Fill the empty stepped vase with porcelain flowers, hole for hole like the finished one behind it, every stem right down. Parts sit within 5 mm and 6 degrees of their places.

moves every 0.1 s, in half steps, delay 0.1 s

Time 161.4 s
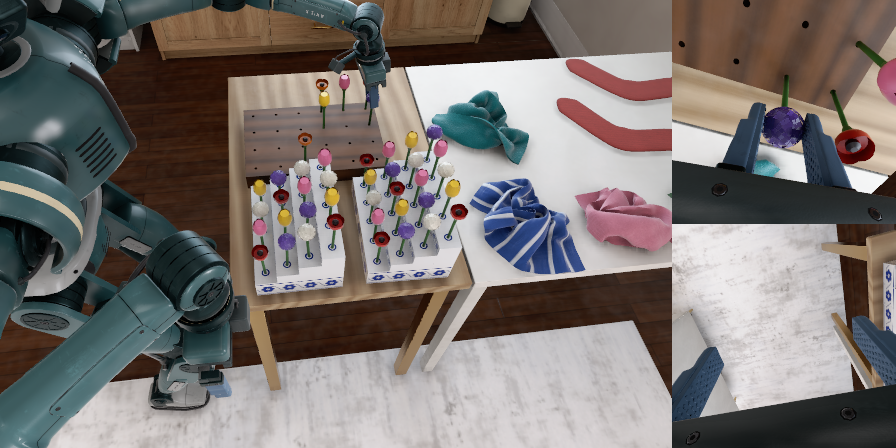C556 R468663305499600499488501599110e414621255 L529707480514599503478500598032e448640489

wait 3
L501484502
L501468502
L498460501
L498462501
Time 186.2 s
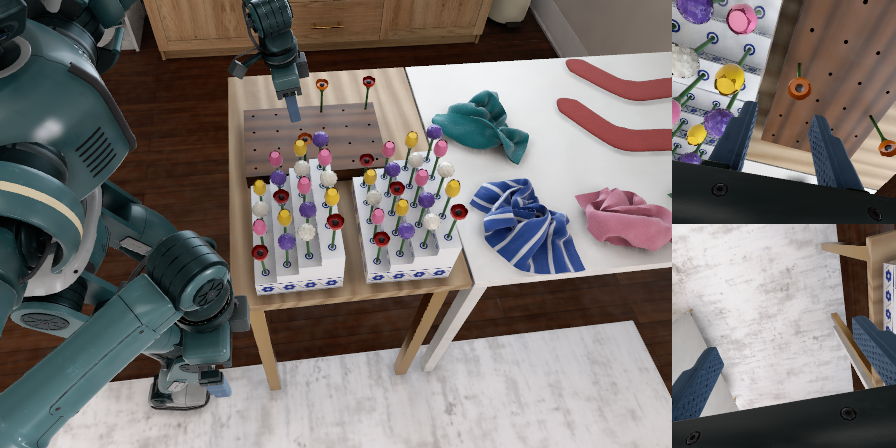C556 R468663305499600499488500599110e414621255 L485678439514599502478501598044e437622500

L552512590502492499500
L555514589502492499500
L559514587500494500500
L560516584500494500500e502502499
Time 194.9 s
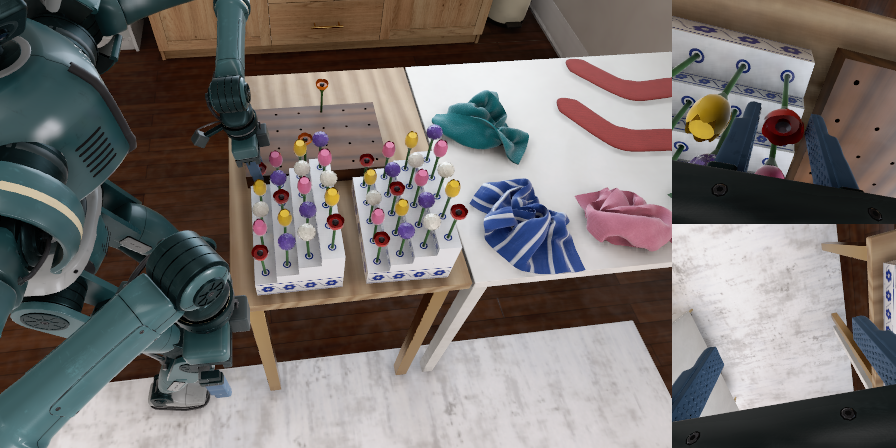C556 R468663305499600499488501599110e414621255 L465706420514599502486500599039e447635491

hold
L500470500
L500438500500500500521
L500414500e493446504
L498402496499500498500
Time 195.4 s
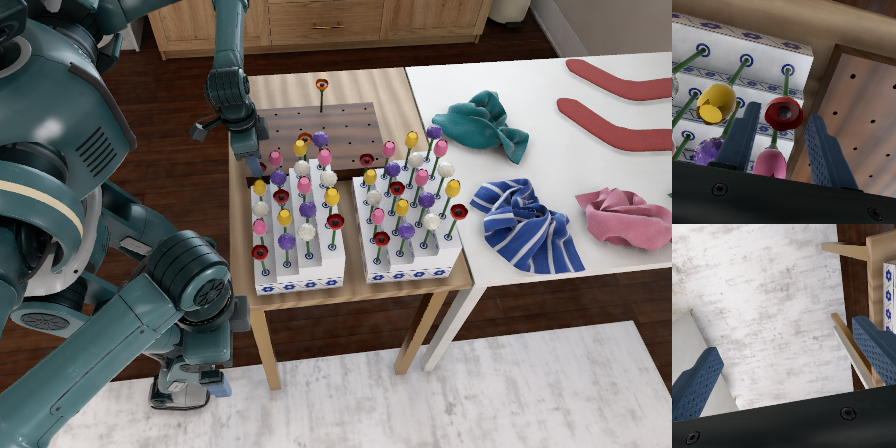C556 R468663305499600499488501599110e414621255 L465700420514599502486500599042e446631492

L494396492501500497500
L488398486
L483402475501500497500
L476404467501500497540
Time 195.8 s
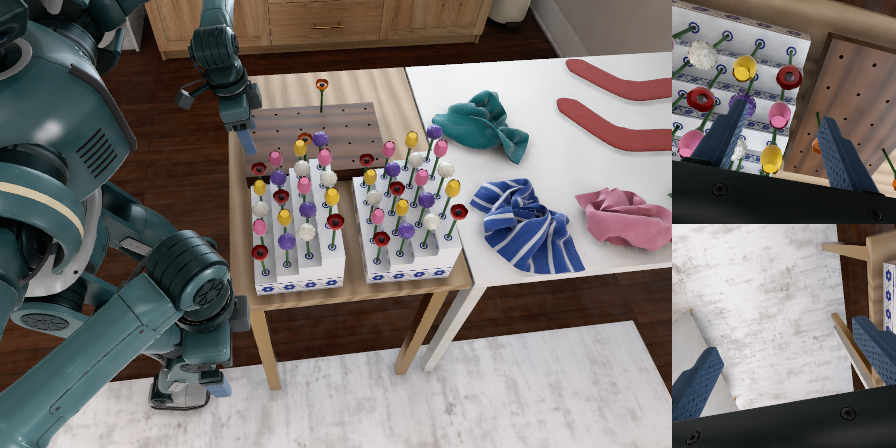C556 R468663305499600499488501599110e414622255 L463678418515599502486500599060e445619491

L469412458502500499540e509438461
L462420448502500499540e512436449
L455430435501500497540e513440439
L451444431499500498532e511448431
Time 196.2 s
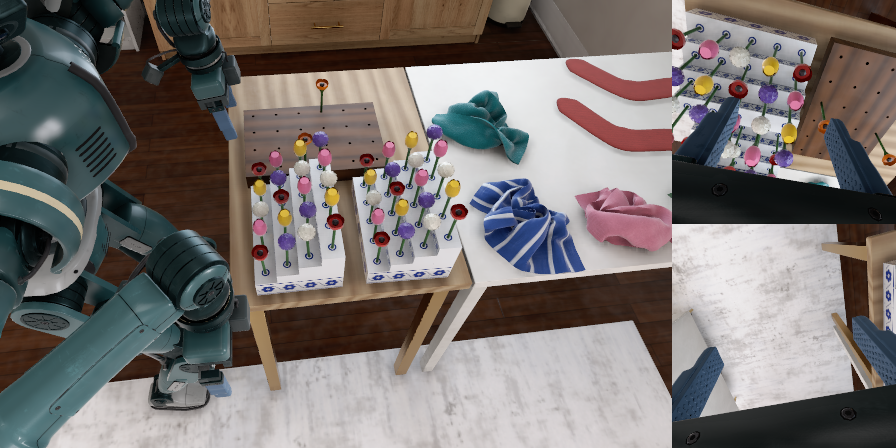C556 R468663305499600499488501599110e414621255 L457658409517598503486500599078e446606482

L451456433499500498500
L456468442
L469480458
L481488472
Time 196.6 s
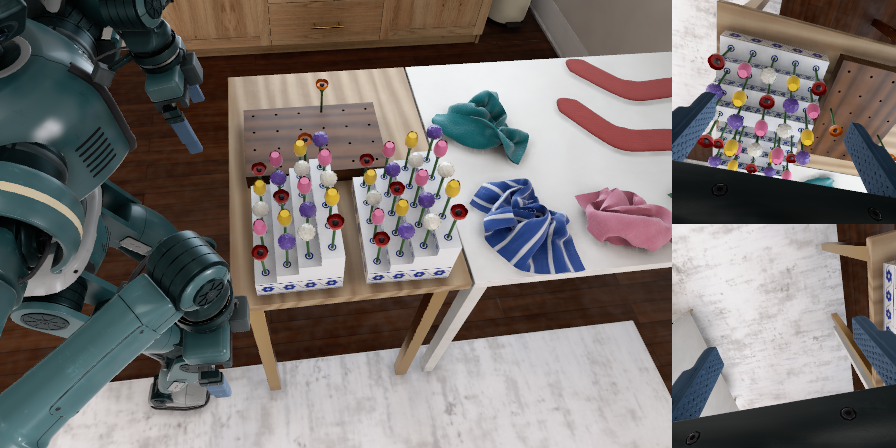C556 R468663305499600499488501599110e414621255 L447648394519598503486500599110e448595467

L491494487
hold
hold
hold
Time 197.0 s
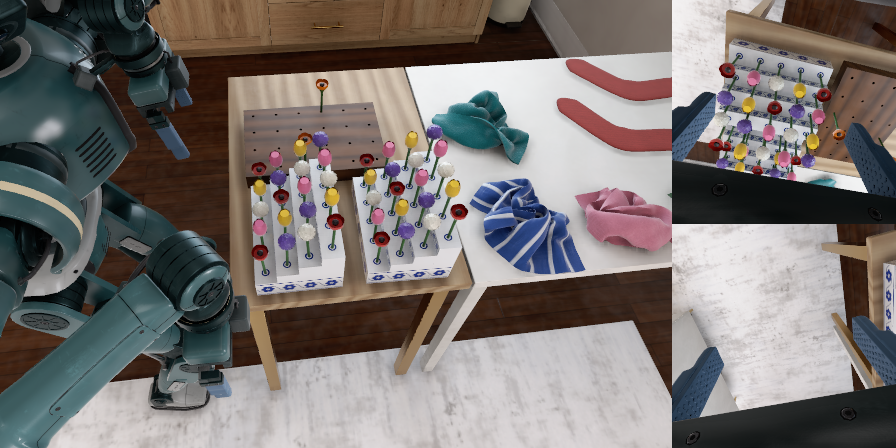C556 R468663305499600499488501599110e414621255 L444646391519598502486500599110e448593463

hold
hold
hold
hold
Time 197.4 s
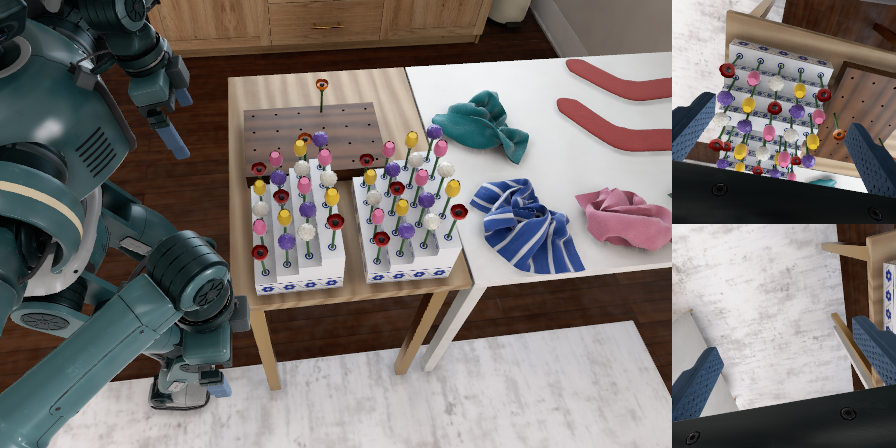C556 R468663305499600499488501599110e414621255 L444646391519598502486500599110e448594463

hold
hold
hold
hold
